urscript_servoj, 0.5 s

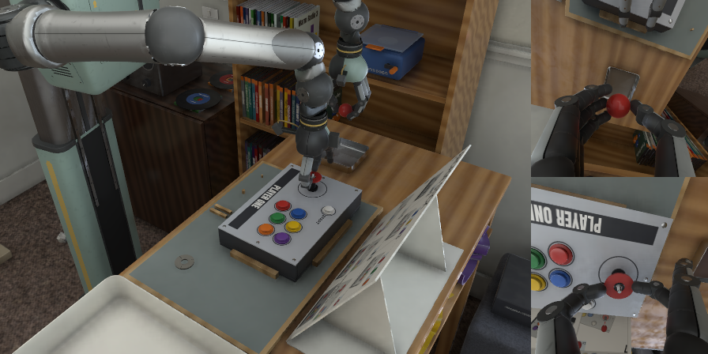R joints 100 1 -117 69 -66 19 66, 595 10 100, 0 4 -100, -7 100 4, 32, tips 0 -27 128, 23 86 142, 0 24 130, -23 82 143. L joints 110 29 -118 84 -74 19 145, 606 214 179, 1 0 -100, -100 -3 -1, 30, tips 0 23 145, 23 -19 146, 0 -25 147, -23 -19 146. Torso joints 788. Base. Camera 911 -903 819, -34 72 -60, 91 41 -2
servoj([1.7401, 0.0192, -2.0365, 1.2024, -1.1565, 0.3347, 1.1466]) # right
rq_move(190) # right
set_thumb([0.000, -0.027, 0.128]) # right
set_index([0.023, 0.086, 0.142]) # right
set_middle([0.000, 0.024, 0.130]) # right
set_ring([-0.023, 0.082, 0.143]) # right
servoj([1.9253, 0.5126, -2.0532, 1.4671, -1.2914, 0.3304, 2.5314]) # left
rq_move(194) # left
set_thumb([0.000, 0.023, 0.145]) # left
set_index([0.023, -0.019, 0.146]) # left
set_middle([0.000, -0.025, 0.147]) # left
set_ring([-0.023, -0.019, 0.146]) # left
set_torso([0.788])
set_base([0.000, 0.000, 0.0000])

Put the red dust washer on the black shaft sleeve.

servoj([1.7194, 0.0156, -2.0429, 1.1931, -1.1448, 0.3214, 1.1443]) # right
rq_move(219) # right
set_thumb([0.000, -0.023, 0.128]) # right
set_index([0.023, 0.091, 0.138]) # right
set_middle([0.000, 0.019, 0.128]) # right
rq_move(224) # left
set_thumb([0.000, 0.020, 0.144]) # left
set_middle([0.000, -0.018, 0.145]) # left
set_ring([-0.023, -0.018, 0.146]) # left
